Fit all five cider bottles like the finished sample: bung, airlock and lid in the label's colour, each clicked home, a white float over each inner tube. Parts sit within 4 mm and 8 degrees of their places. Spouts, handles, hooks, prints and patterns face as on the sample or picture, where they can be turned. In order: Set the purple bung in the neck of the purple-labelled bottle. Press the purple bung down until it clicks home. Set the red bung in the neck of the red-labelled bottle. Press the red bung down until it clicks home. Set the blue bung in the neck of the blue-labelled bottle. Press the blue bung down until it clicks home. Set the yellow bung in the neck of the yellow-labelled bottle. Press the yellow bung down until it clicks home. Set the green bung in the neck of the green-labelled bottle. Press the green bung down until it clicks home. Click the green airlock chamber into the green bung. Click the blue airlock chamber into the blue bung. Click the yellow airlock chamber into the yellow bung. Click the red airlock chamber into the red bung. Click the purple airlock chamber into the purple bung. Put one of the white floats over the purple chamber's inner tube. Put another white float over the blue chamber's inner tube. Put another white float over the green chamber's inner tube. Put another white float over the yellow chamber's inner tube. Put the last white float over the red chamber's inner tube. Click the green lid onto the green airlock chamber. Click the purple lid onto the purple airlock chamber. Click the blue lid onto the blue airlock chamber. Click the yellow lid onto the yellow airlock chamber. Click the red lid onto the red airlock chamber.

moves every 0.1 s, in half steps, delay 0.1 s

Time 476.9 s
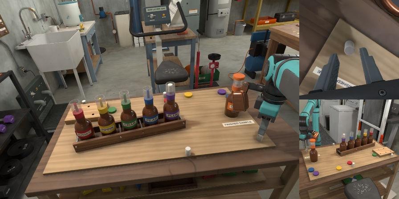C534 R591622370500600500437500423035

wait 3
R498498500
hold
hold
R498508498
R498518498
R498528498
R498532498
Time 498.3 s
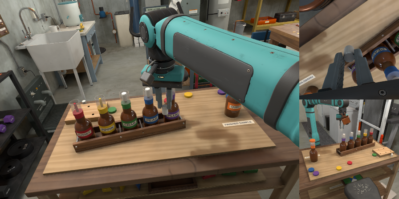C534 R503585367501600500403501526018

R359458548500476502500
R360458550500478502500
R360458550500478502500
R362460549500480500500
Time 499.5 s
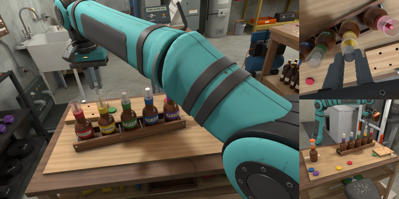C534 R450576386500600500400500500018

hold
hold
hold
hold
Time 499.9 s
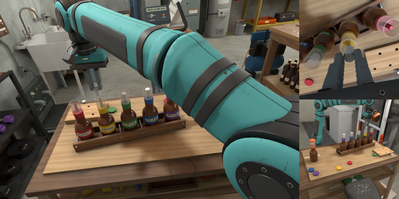C534 R450576386500600500400500500018

R503496496
hold
R505496497
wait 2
R503510496
R503522496
R503536496
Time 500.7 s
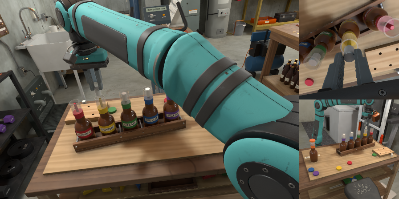C534 R450576386500600500400500500018

R501540496
R500534498
R500524498502498500510
R502512498502498500509
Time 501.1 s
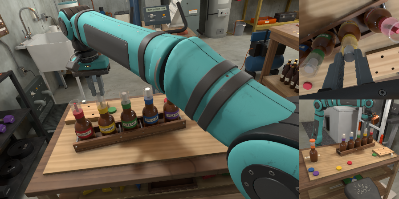C534 R450583386500600500400500500018

hold
R503500496500500500500
hold
hold
R500486498
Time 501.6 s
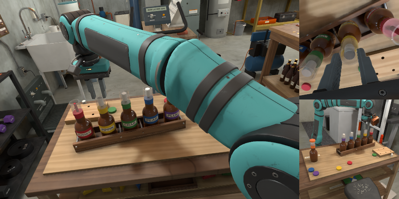C534 R450585386500600500400500499027

R500472500
R495460507
R487458518
R469472542500498500500
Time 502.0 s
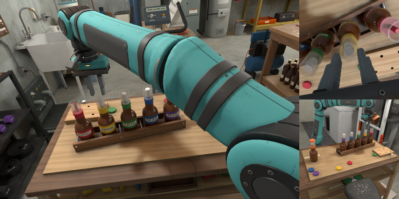C534 R449581387500600500400500499027

R453492565500498500508
R437520587500496500500
R430540598500496500500
R429554600500496500500
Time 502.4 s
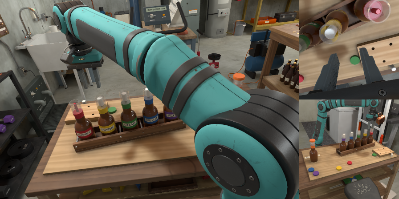C534 R442580397500600500400500498035

R430560598500496500500
R430564598502494500500
R430568598
R430570596502494500500
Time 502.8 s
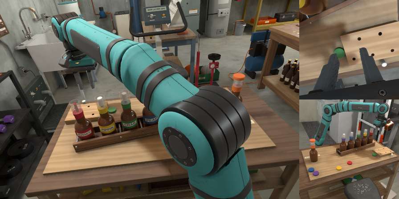C534 R430590413500600500400500495035

R432570596
R432572594500494502500
R432574594
R435578591500494502500
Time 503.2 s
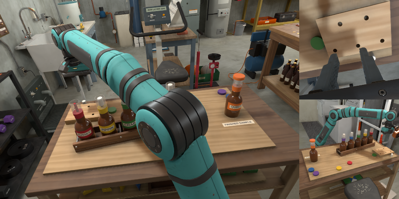C534 R419602429500600500400500492035

R438578585
R448576573502496500500
R458568558
R472556538502498500500
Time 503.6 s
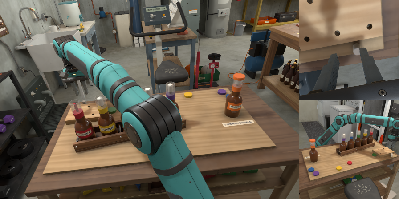C534 R409615443500600500401500490035

R485540520
R492524509
hold
hold
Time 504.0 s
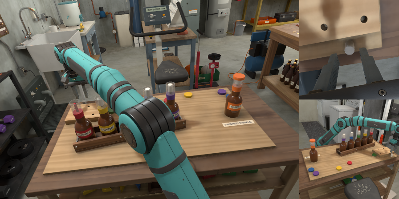C534 R406622447500600500401500489035

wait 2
R503506496
R503516496
R503526496
R502528498
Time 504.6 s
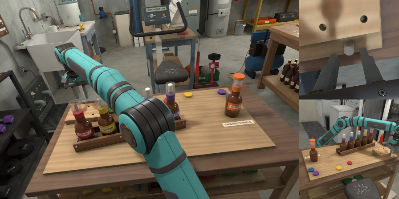C534 R406623447500600500401500489035

R502524498
R500516498
hold
hold
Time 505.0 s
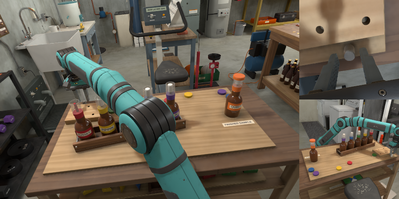C534 R406627447500600500401500489035

hold
R502496498500500500480
hold
hold
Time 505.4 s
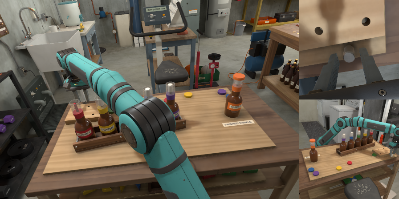C534 R406628447500600500401500489027

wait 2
R502486498
R503472496
R503452496
R503434492
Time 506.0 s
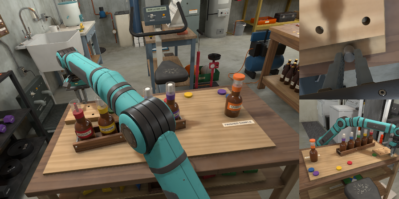C534 R406627447500600500401500489018

R507410481500498500500
R512392465
R522384441500496500500
R529390418
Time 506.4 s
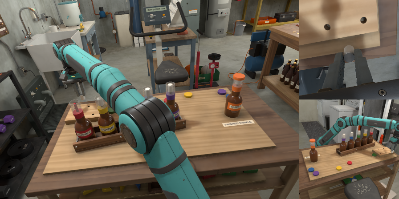C534 R407615445500600500401500488018

R537404399500496500500
R540414387
R541420383500496500500
R541424381
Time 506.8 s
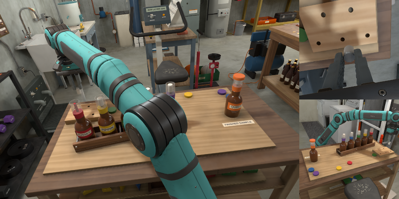C534 R412599431500600500401500487018

R542424379500496500500
R544424379
R544424379
R544424379500496500500
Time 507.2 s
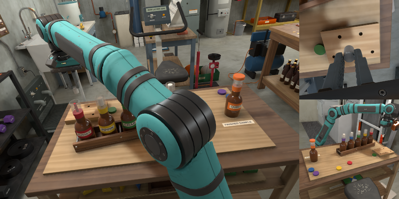C534 R418588412500600501401500485018

R543428381
R541434385
R537452395498498500500
R531474410
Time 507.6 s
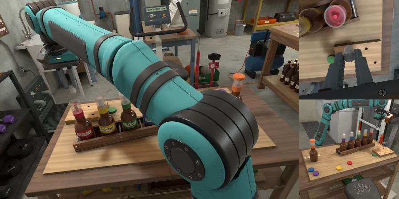C534 R425576394500600501401500483018

R522500437
R514516462
hold
R505510493
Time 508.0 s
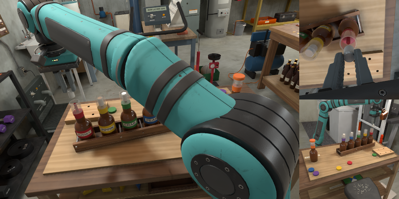C534 R428575382500600500402500482018

hold
hold
hold
R500510498
R500522498
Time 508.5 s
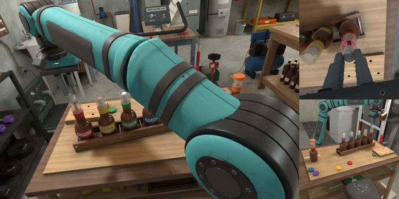C534 R429576382500600500402500483018

R500536498
R502540498
R503534496
R503524496502500500510
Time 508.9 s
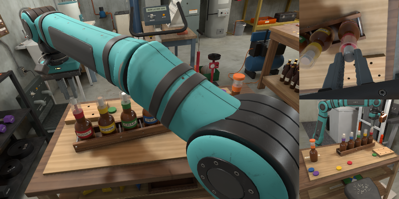C534 R429581382500600500402500483018

R503512496
hold
hold
hold
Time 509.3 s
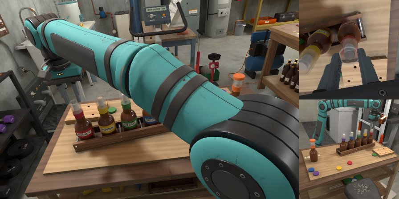C534 R429585382500600500402500482028

hold
R500484498
R502472500500498500500
R503458507500492500500
R509456518500484500500
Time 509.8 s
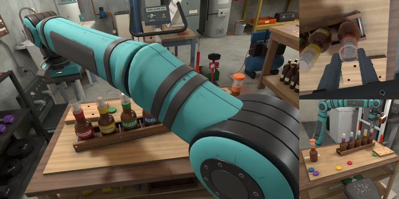C534 R429582382500600501402500482028

R517470543500472500500
R525492571500462500531
R531522594500448500500
R535546607500436500500
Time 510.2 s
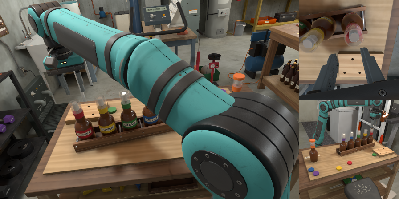C534 R431579389500600500405500467049

R539562610500426500500
R539572610500420500500
R537578607500416500500
R536584603500414500500
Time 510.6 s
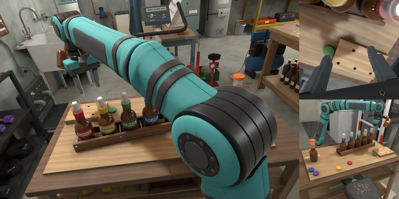C534 R437589407500600500426500433059

R533592595500416500500
R533600586500418500500
R527608573502422500500
R522612562502428500500
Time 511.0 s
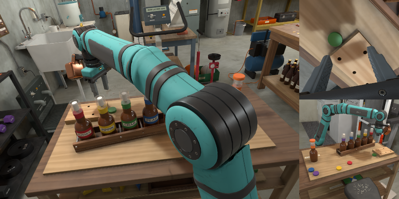C534 R442604422500600499463499407059

R515606543502440500500
R512594528500454500500
R508574513500468500500
R505552507500478500500
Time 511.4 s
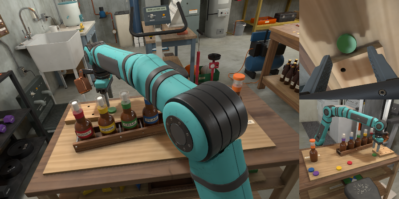C534 R444621430500600500495500400059

R502528500
hold
hold
hold
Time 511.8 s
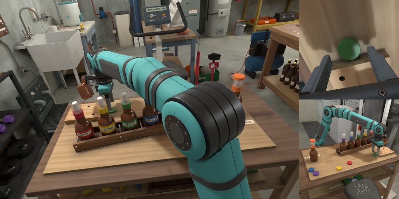C534 R444626430500600500503500400059

hold
R502508498
R502520498
R502532498
R502536498
R500528498
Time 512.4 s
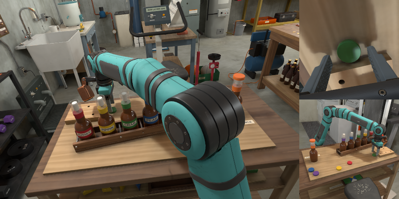C534 R444629430500600500502500400059

R500520498
hold
hold
hold
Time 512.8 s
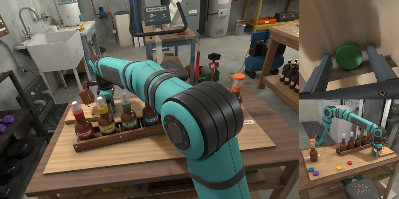C534 R444633430500600500502500400059

R502496498500500502460
R502496498500500502460
R502496498500500500460
R503496496502500500460
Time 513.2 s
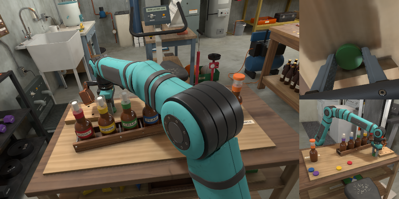C534 R444634431500600499502499400041

R501494496502500500490
R501486496500500500490
R500472498500500500490
R502454498500504500500
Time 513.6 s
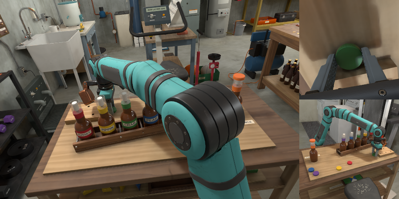C534 R444633430500600500502500400041

R505438495500508500500
R510414485500514500500
R516394476500520500500
R524380463500526500500
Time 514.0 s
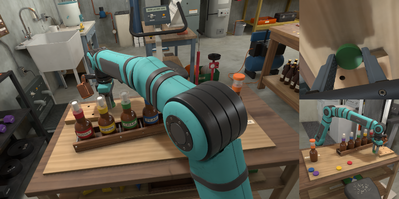C534 R445623430500600500498500400041

R532374452500530500500
R540378442500534500500
R545382432500536500500
R551390425500538500500
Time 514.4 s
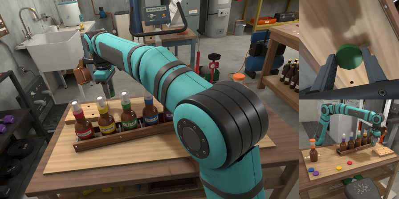C534 R450604422500600500481500402041

R553396419500538500500
R558400414500538500500
R559404410500536500500
R561410411500534500500
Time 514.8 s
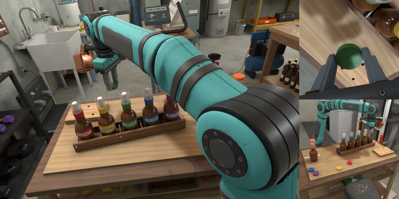C534 R458588410500600500461500408041

R561418411500530500500
R556434418500526500500
R548452427500520500500
R535476447498514500500
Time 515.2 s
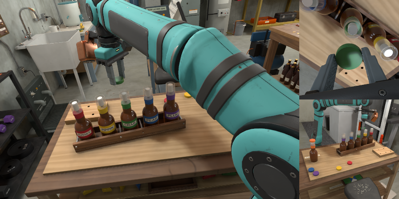C534 R467576397499600500446500416041

R524498465498508500500
R513508482
R508506491500502500500
hold
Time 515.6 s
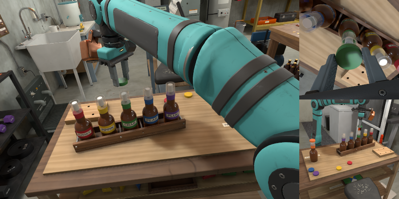C534 R471575391500600500442499418041

hold
hold
hold
R501510496
R501522496
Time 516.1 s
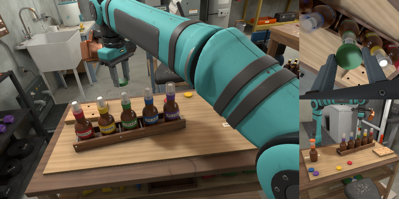C534 R471575391499600500442500418041

R501538496
R502546498500502500500
R502542498500508500500
R502530498500518500500
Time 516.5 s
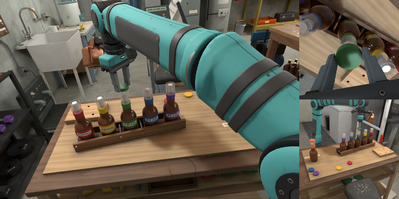C534 R471581391500600500442500419041

R502516498500530500500
R502508498500542500500
R502504498500548500500
R500502498502552500500
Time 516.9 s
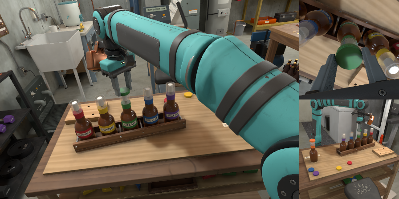C534 R471585391500600500429499429041

R500502498502552500500
R501502496502550500500
R503502496500536500500
hold
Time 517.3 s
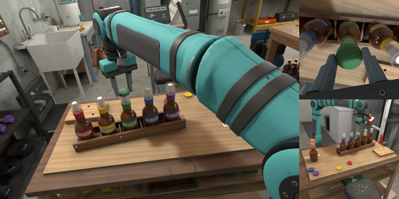C534 R471585391500600500412500452041

hold
hold
hold
R502510498
R502522498
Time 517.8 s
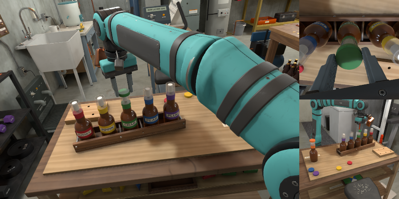C534 R471586391500600500410500457041

R502528498
R503532496
R502534498
hold
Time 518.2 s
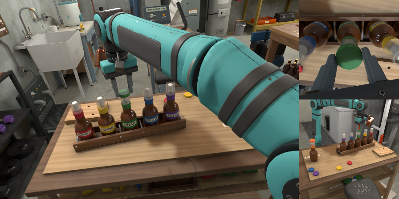C534 R471586391499600501410499457041

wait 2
R500522498
R500512498
R502502498
R503494496
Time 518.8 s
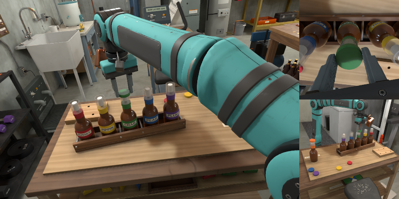C534 R471586391499600500410499457041

R503492496
hold
hold
hold
R503492496500500500513
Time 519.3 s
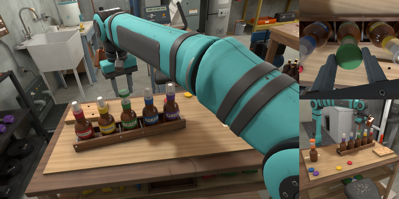C534 R471586391500600500410500457041

hold
hold
hold
R500490498
